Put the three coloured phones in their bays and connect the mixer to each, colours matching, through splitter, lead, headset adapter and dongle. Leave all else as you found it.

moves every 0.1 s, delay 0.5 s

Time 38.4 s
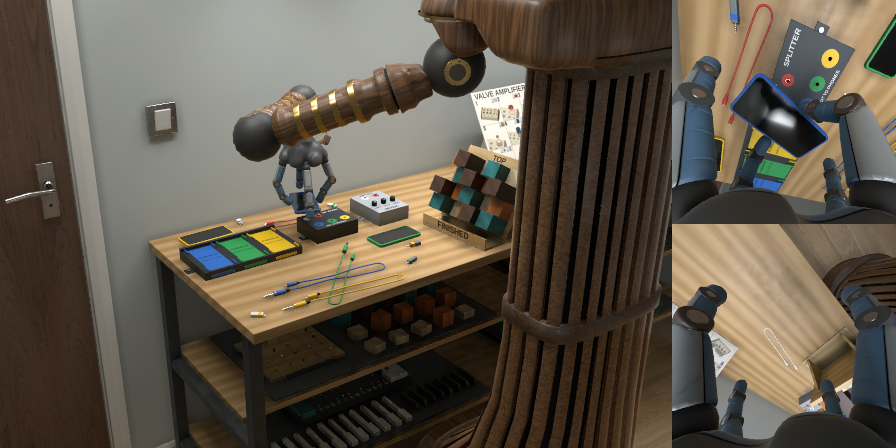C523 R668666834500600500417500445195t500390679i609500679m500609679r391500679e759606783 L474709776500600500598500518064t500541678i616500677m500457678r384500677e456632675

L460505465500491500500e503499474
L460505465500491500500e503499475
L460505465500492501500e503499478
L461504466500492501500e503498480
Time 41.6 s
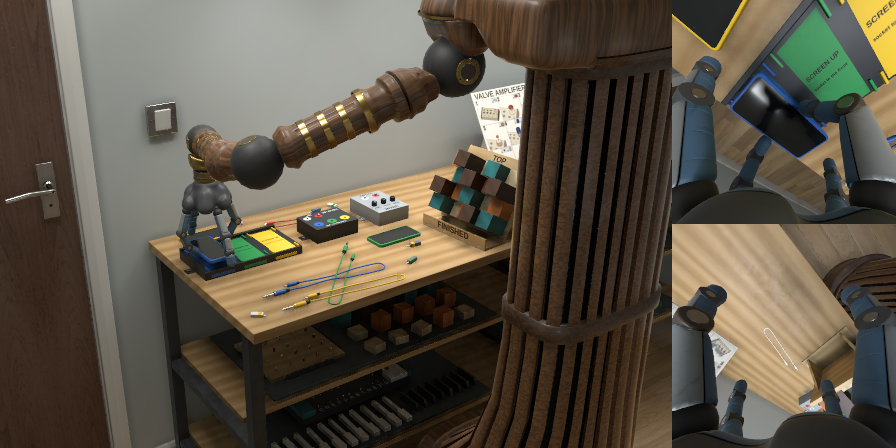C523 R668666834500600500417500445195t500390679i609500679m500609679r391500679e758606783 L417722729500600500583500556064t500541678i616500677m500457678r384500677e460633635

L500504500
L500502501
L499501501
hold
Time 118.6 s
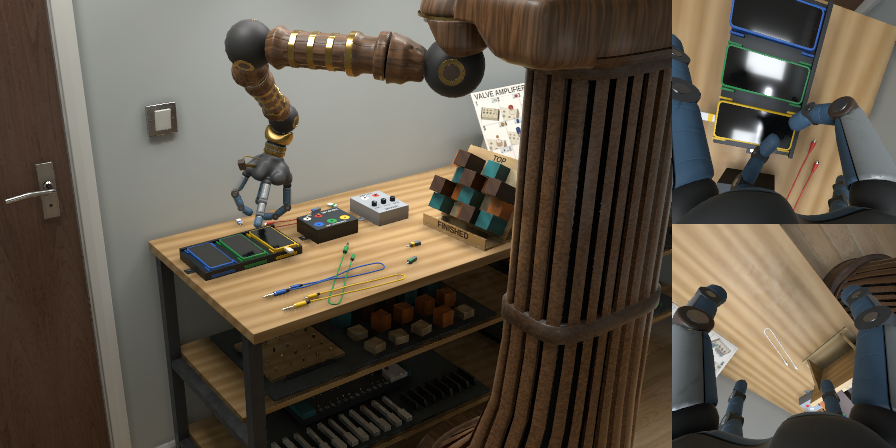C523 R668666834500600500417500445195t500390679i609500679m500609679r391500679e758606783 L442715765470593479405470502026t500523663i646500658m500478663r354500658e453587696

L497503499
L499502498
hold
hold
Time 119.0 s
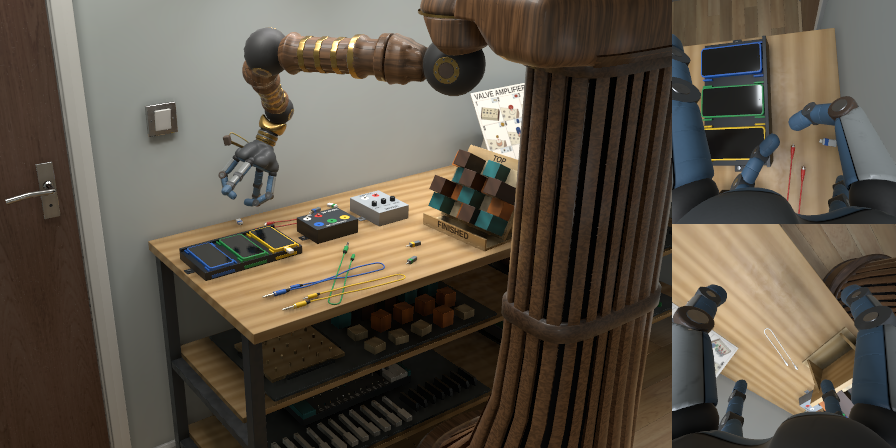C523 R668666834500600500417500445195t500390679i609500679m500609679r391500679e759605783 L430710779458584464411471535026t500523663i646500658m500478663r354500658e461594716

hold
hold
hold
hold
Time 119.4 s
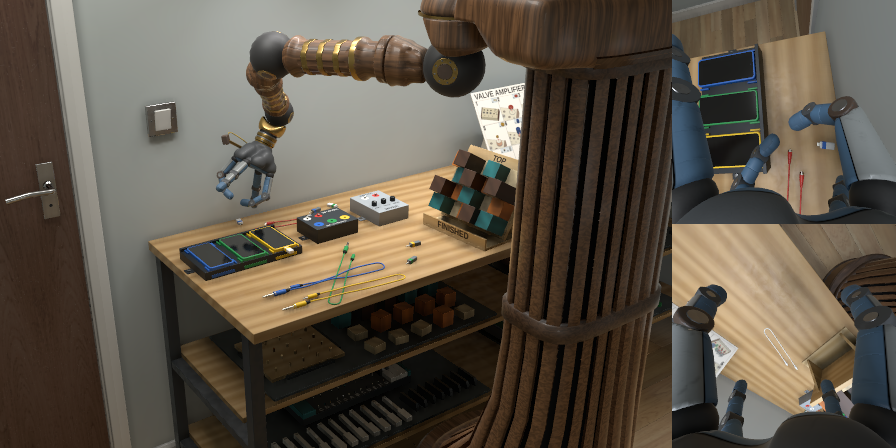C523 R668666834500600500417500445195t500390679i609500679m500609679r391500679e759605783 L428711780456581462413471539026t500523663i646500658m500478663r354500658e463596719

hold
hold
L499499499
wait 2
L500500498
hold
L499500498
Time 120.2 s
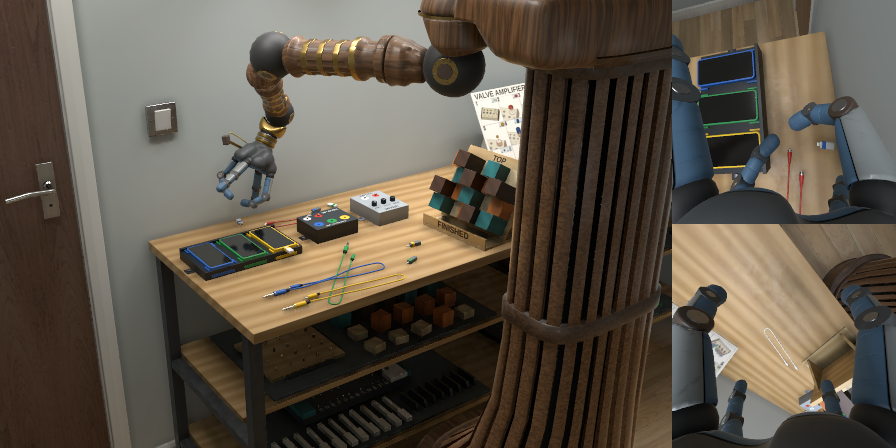C523 R668666834500600500417500445195t500390679i609500679m500609679r391500679e759605783 L428712780456581463413470539026t500523663i646500658m500478663r354500658e463596719

L495504494500501500500e498511495
L491508490e495519488
L489510488
L489509488
L492508491
L495507494
L498506497
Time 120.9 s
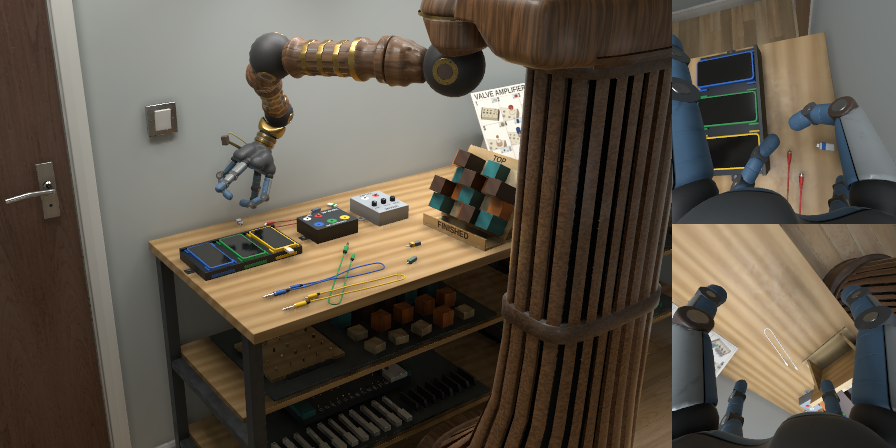C523 R668666834500600500417500445195t500390679i609500679m500609679r391500679e759605783 L427712779455581463413470539026t500523663i646500658m500478663r354500658e463598717

L500505498
L500505499
L499505498
L498503497
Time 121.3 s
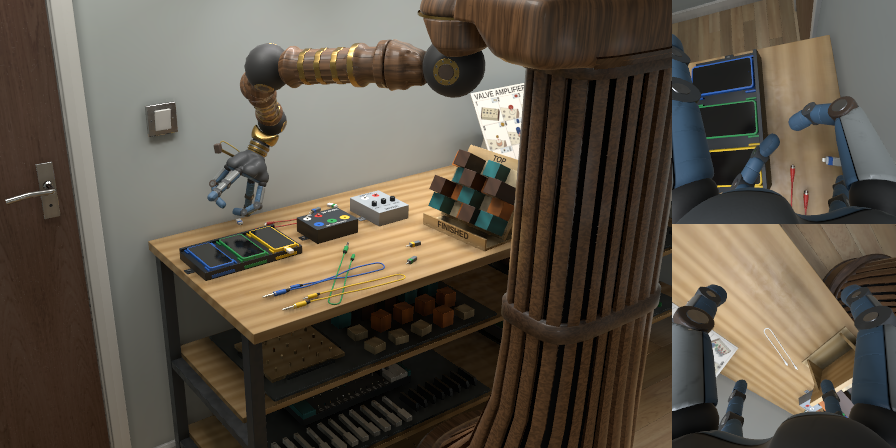C523 R668666834500600500417500445195t500390679i609500679m500609679r391500679e759605783 L422717775456581463413471540026t500523663i646500658m500478663r354500658e461603713

L495502496r501500501
L492501494r501501501
L491501492
L490501491
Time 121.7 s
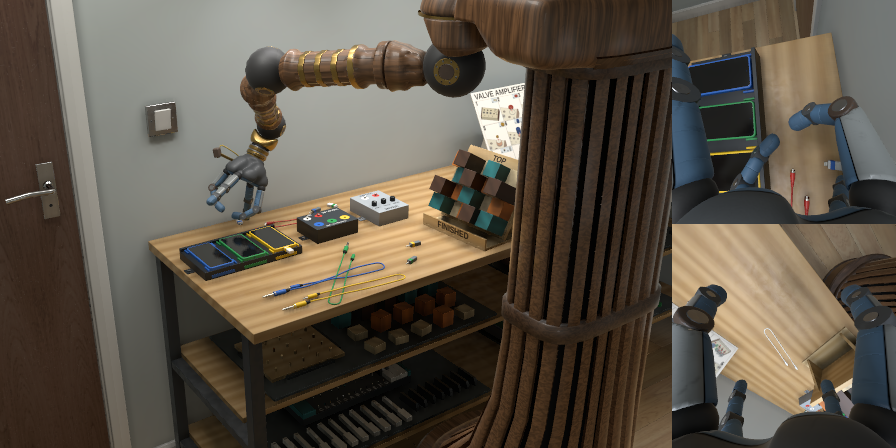C523 R668666834500600500417500445195t500390679i609500679m500609679r391500679e759605783 L422719775455581463413470540026t500523663i646500658m500478663r354500658e461604713

L491500490
L491500489r502500501e500499500
L491500488
L492500488r502499501
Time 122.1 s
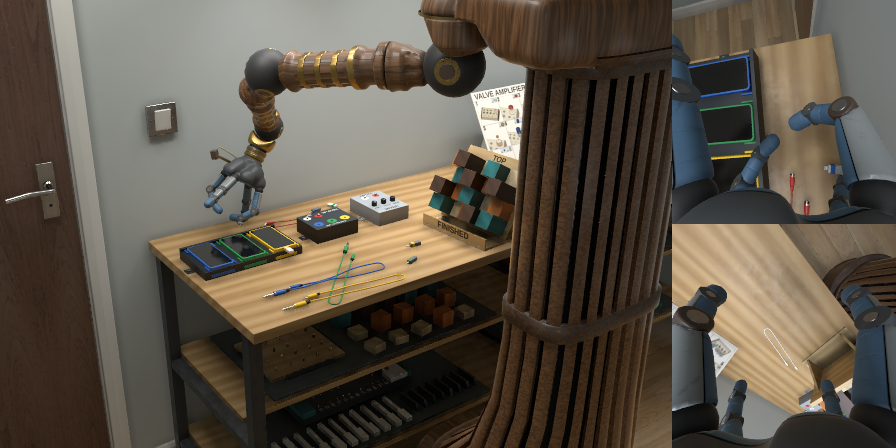C523 R668666834500600500417500445195t500390679i609500679m500609679r391500679e759605783 L420720773456582464413470540026t500523663i646500658m500478663r353500657e460605712

L493500488r504499502
L493500488r497499496
L493501487r495499494
L493501487r493498492
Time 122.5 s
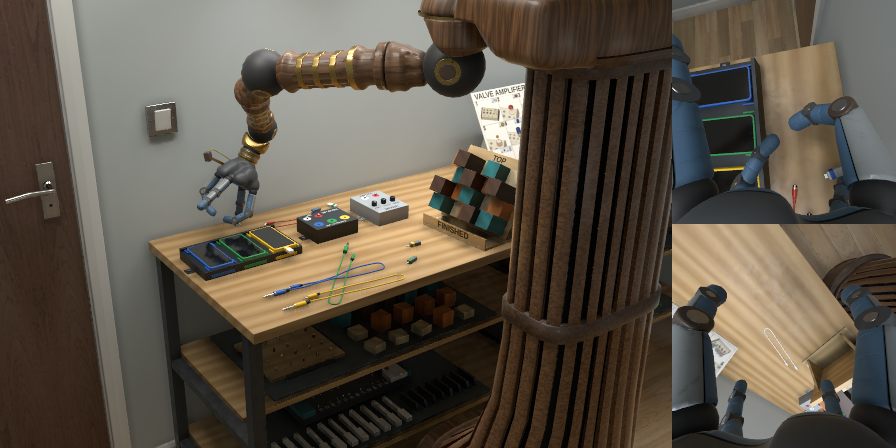C523 R668666834500600500417500445195t500390679i609500679m500609679r391500679e759605783 L416720770456582464413470540026t500523663i646500658m500478663r353501657e459604709

L494500487r494498493e498507493
L495500489r495498493e499509494
L497500492r495499493e500509497
L499499496r495499493e501506501
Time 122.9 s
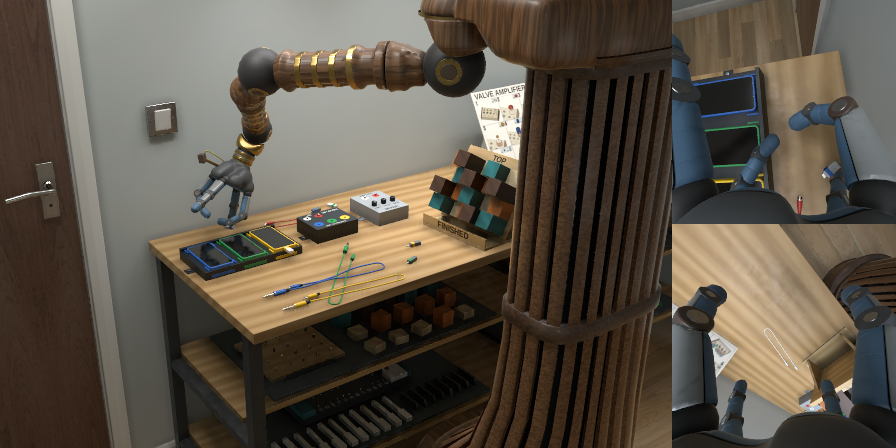C523 R668666834500600500417500445195t500390679i609500679m500609679r391500679e759605783 L413720766456582464413470539026t500523663i646500658m500478663r360501663e457603705

L500497500r499500497e502504504
L501493501r498500496
L502490502r495501494
L502488503r496501496
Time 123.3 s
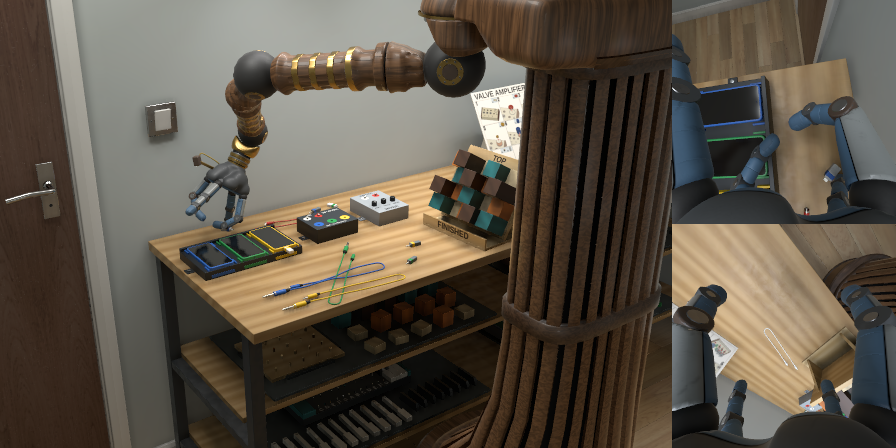C523 R668666834500600500417500445195t500390679i609500679m500609679r391500679e759605783 L410720761456582464413470539026t500523663i646500658m500478663r356500659e455604700

L503487506r497501497
L506488510
L508489514r497500497
L507490514r497500497
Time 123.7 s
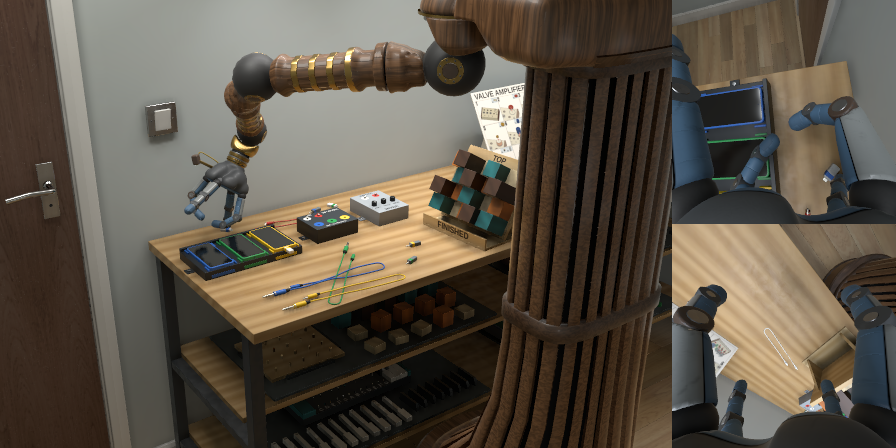C523 R668666834500600500417500445195t500390679i609500679m500609679r391500679e759605783 L410719761456582463413470540026t500523663i646500658m500478663r357499660e455605699

L506492512r497500497
L504495506r497500497
Lr497500497
Lr497500497
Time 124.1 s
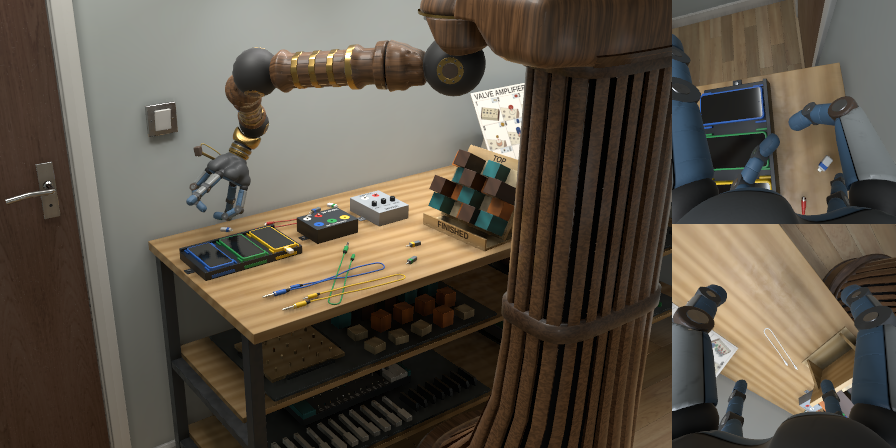C523 R668666834500600500417500445195t500390679i609500679m500609679r391500679e759605783 L412714764455581463413470540026t500523663i646500658m500478663r358500661e455602701

Lr497500497
Lr494500494
Lr493500494
hold
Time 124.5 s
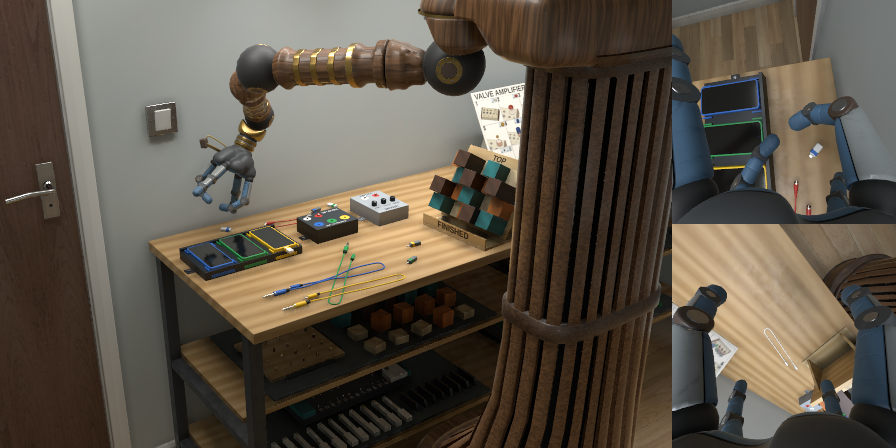C523 R668666834500600500417500445195t500390679i609500679m500609679r391500679e759605783 L415710769455581463413470540026t500523663i646500658m500478663r359500662e457601705

Lr497500497
Lr497500497
Lr497500497
hold
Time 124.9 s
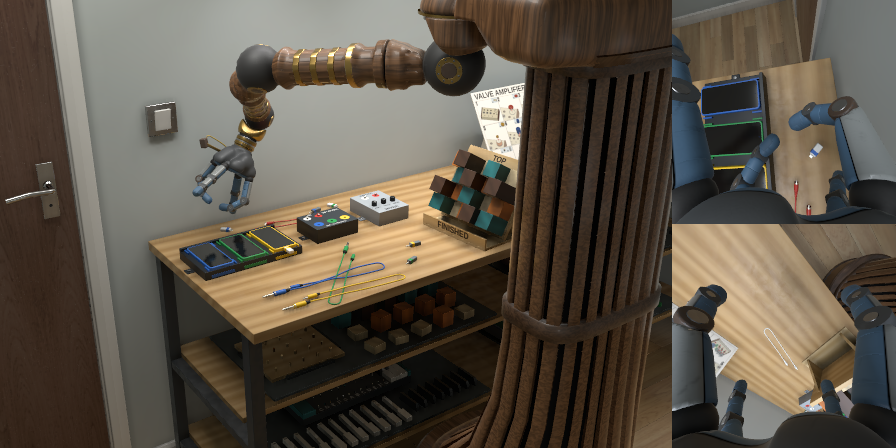C523 R668666834500600500417500445195t500390679i609500679m500609679r391500679e759605783 L414710769455581463413470540026t500523663i646500658m500478663r361500664e457601705

L499500498
L495504494
L490508489r496500496
L488510486e499504498
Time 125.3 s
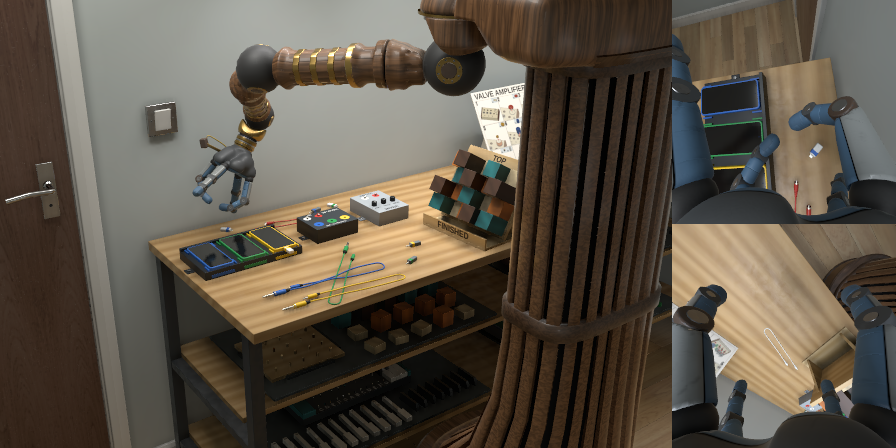C523 R668666834500600500417500445195t500390679i609500679m500609679r391500679e759605783 L414710769455581463413470540026t500523663i646500658m500478663r358500661e457601705

L488510487e499506496
L490509490e500507498
L493508491e500508498
L497507494e501507501
L499507498
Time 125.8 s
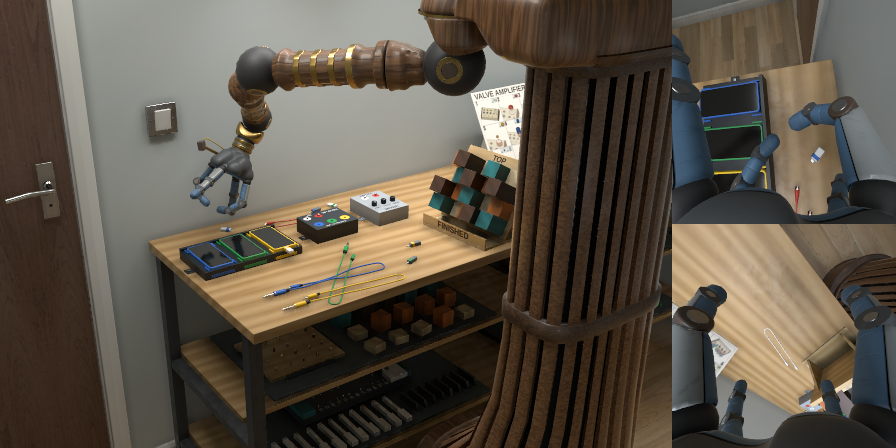C523 R668666834500600500417500445195t500390679i609500679m500609679r391500679e759605783 L412712767455581463413470540026t500523663i646500658m500478663r357500660e456602703

L500505500
L501506498
L500503497
L499501494r495500495
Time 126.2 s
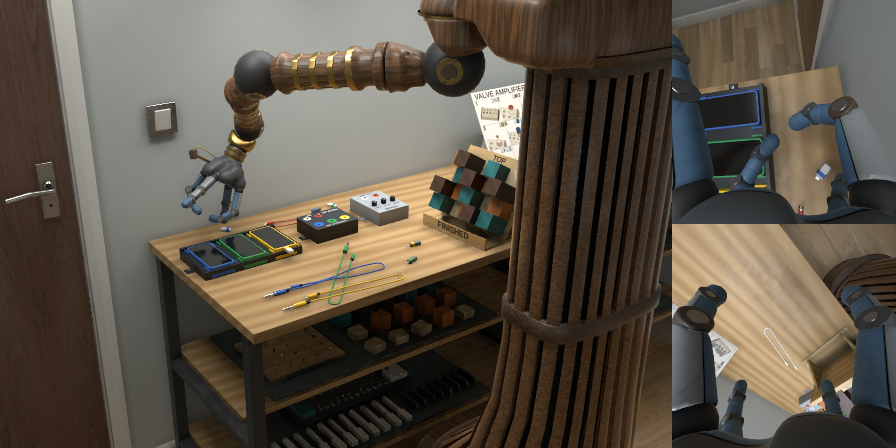C523 R668666834500600500417500445195t500390679i609500679m500609679r391500679e759605783 L408717763455581463413471540026t500523663i646500658m500478663r357500660e456604701

L498500491
L498500489r495499495
L497500488r495499495
L497499488r495499495
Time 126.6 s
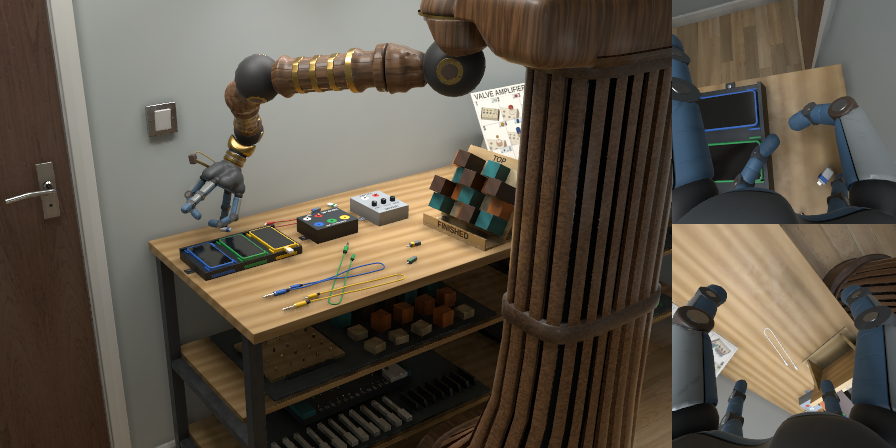C523 R668666834500600500417500445195t500390679i609500679m500609679r391500679e759605783 L407720762455581463413470540026t500523663i646500658m500478663r357500660e456606701

L497499487r495499495
L497500487r498499497
L498500488r498500497
L498500489
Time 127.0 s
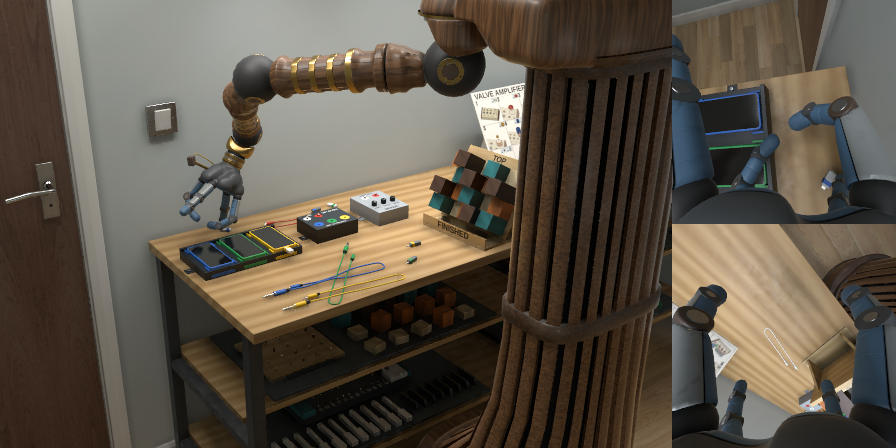C523 R668666834500600500417500445195t500390679i609500679m500609679r391500679e759605783 L407720759455582463413470539026t500523663i646500658m500478663r355501659e455606698

L497500491r496500496
L498500494
L500498498r496500495
L501495500r497500496
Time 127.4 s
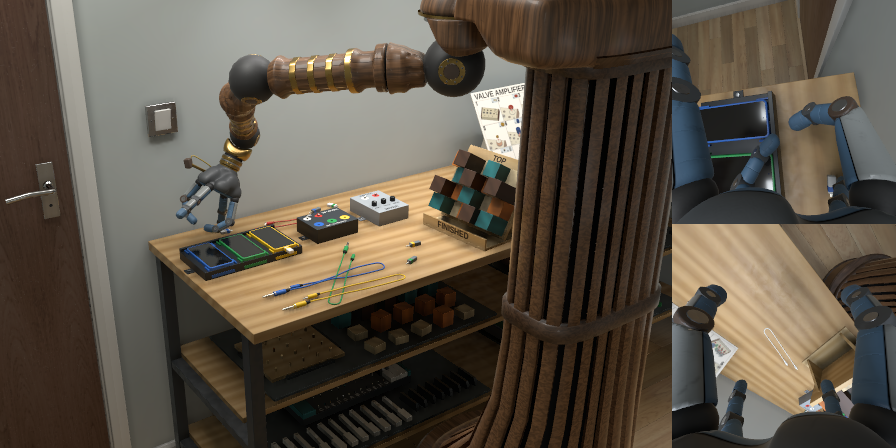C523 R668666834500600500417500445195t500390679i609500679m500609679r391500679e759605783 L405720754455582463413470540026t500523663i646500658m500478663r353500656e453605694

L501491501r498500497
L501487502r497500497
L503485506e501492508
L504484511e502492513
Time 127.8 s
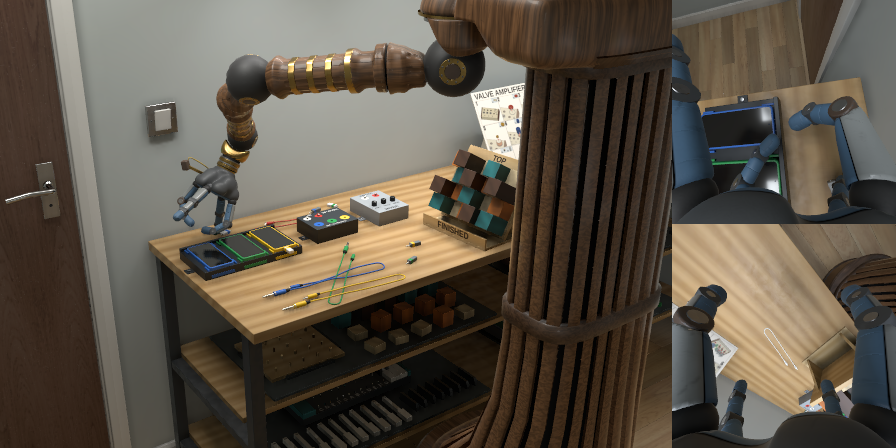C523 R668666834500600500417500445195t500390679i609500679m500609679r391500679e759605783 L404720751455582463413470540026t500523663i646500658m500478663r354500657e453604691

L505485514r497500497e503496513
L505488514e504497514
L502493508e503499510
hold
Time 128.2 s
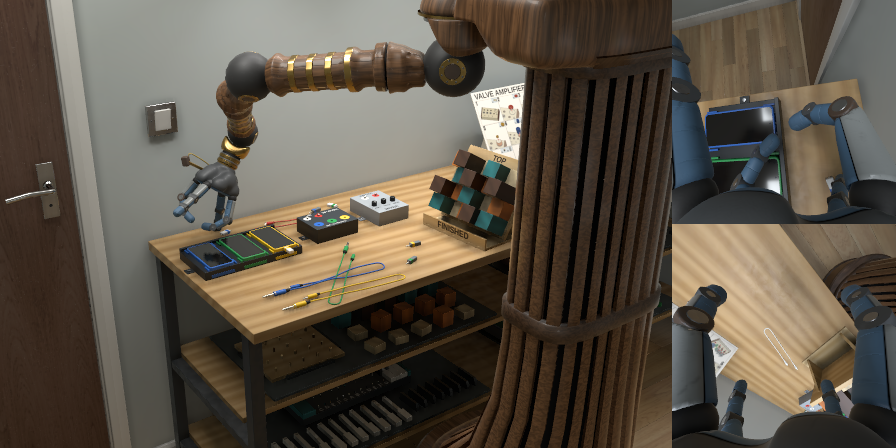C523 R668666834500600500417500445195t500390679i609500679m500609679r391500679e759605783 L405716752455581463413470540026t500523663i646500658m500478663r356500659e452602691

hold
hold
hold
hold
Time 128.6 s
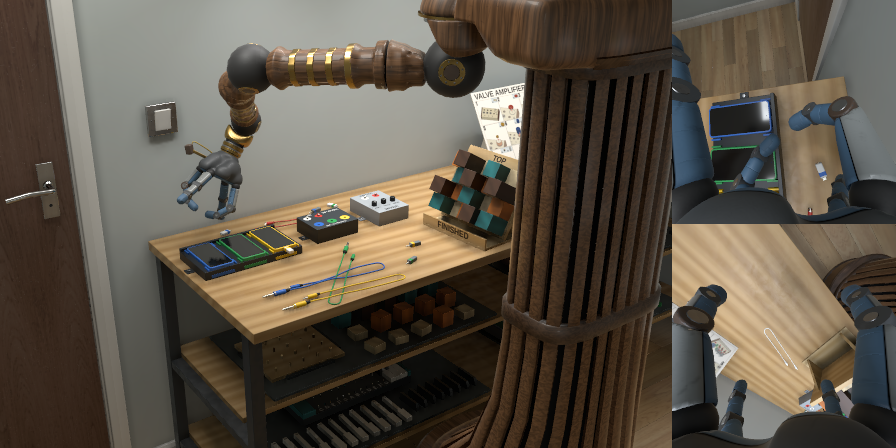C523 R668666834500600500417500445195t500390679i609500679m500609679r391500679e759605783 L407710758455581463413470540026t500523663i646500658m500478663r356500659e453598695

hold
L502502504503501496500t500501500m500499500
L505507511506503491500
L509512519511505485500
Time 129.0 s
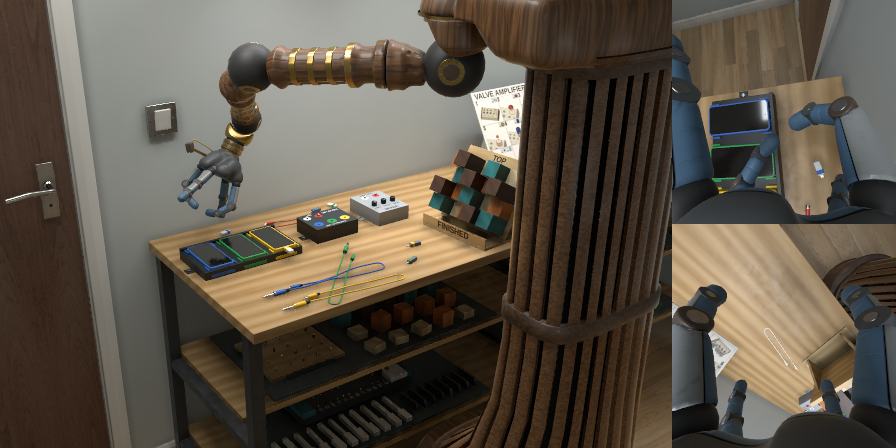C523 R668666834500600500417500445195t500390679i609500679m500609679r391500679e759605783 L407710758455581463413470540026t500523663i646500658m500478663r356500659e453598696

L513516527515507480500
L514517531517508477500e500524488
L514518533518509477500e503529491
L512517528516507481500e505530494
L509516519513505486500e505526499
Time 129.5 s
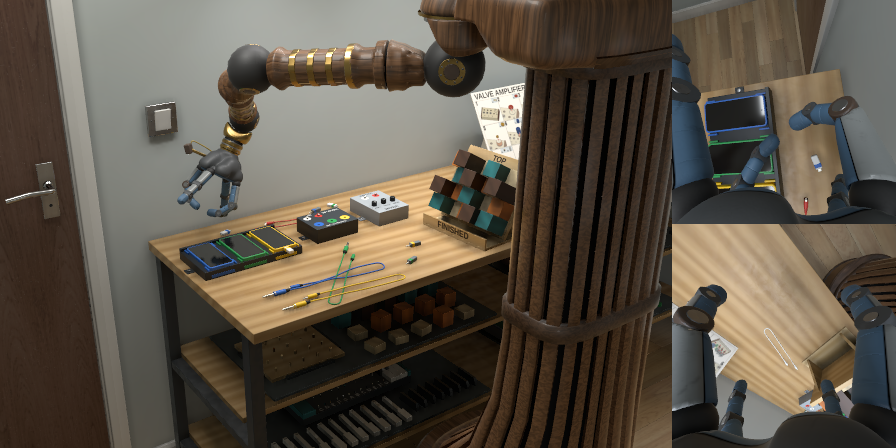C523 R668666834500600500417500445195t500390679i609500679m500609679r391500679e759605783 L408712761460586467412475540027t500523663i646500658m500477663r356500659e453600694

L505512510508503493500e504518501
L502507503504501498500
L502504500
L500501499500500500500
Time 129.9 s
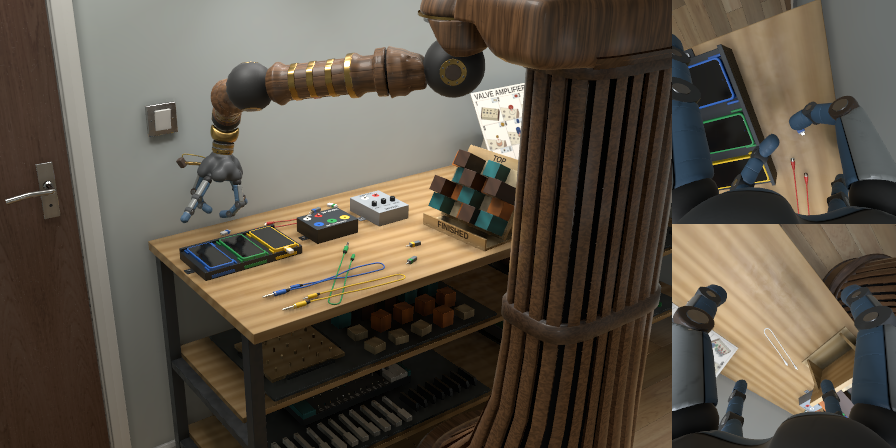C523 R668666834500600500417500445195t500390679i609500679m500609679r391500679e759605783 L415720776489599491412494547027t500523663i646500658m500477663r356500659e453610689

hold
hold
hold
hold
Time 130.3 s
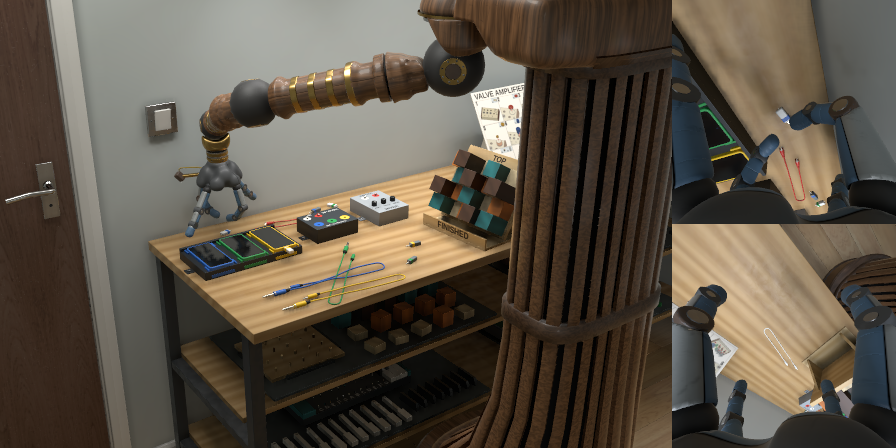C523 R668666834500600500417500445195t500390679i609500679m500609679r391500679e759605783 L418725782502600504414500551027t500524663i646500658m500477663r356500659e454617689

L501498499
hold
hold
hold
hold
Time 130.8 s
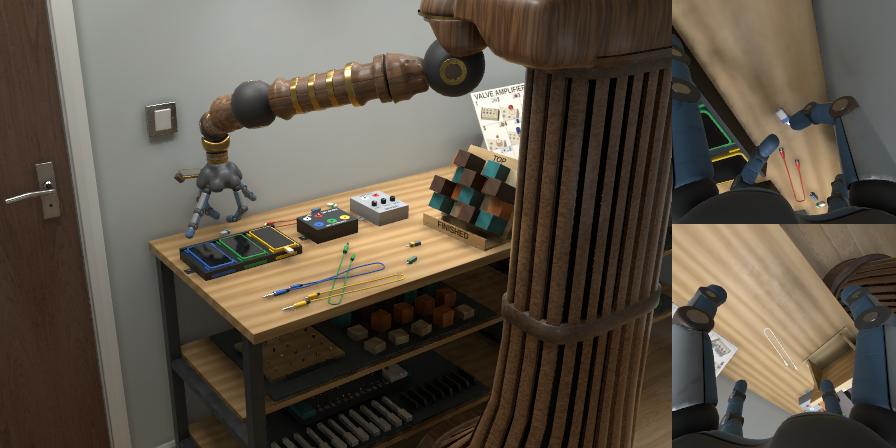C523 R668666834500600500417500445195t500390679i609500679m500609679r391500679e759605783 L418726782502600503414500551027t500524663i646500658m500477663r356500659e455618689

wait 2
L500505498
L500512498
L500516498501500500500
L500516498
L500515498
L501514499500500500500
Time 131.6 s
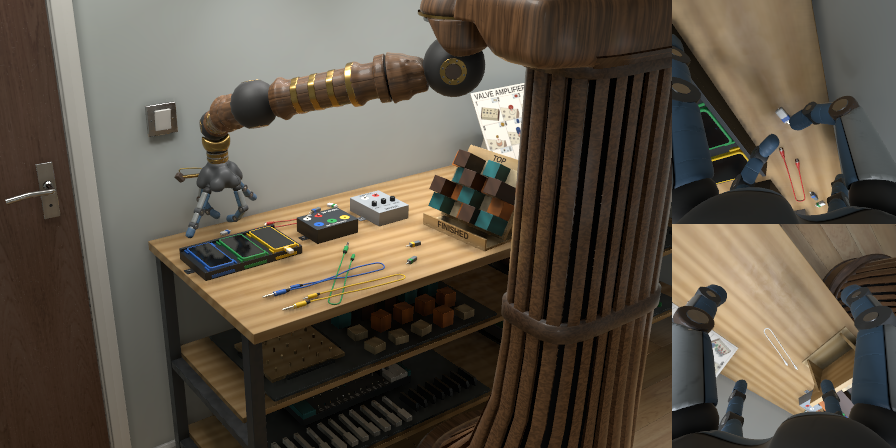C523 R668666834500600500417500445195t500390679i609500679m500609679r391500679e759605783 L418726782502600503414500551027t500524663i646500658m500477663r356500659e454617689

L500510499
L500505499
hold
Li499500501
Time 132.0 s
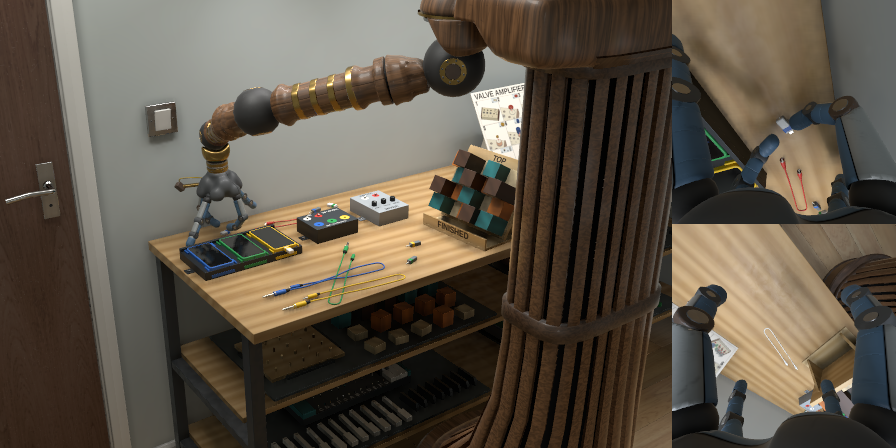C523 R668666834500600500417500445195t500390679i609500679m500609679r391500679e759605783 L418733781502600504414500551027t500524663i646500658m500477663r356500659e456622690

hold
hold
L500500499
L500501499
